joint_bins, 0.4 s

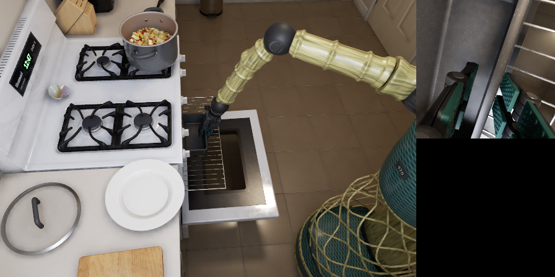R joints 100 28 -4 78 66 -9 -3, 787 -555 280, 33 1 -94, -94 -1 -33, 30. Torso joints 640. Camera 866 452 1628, -6 -58 -81, -100 7 2

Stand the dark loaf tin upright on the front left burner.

128 129 129 128 128 129 127 0 128
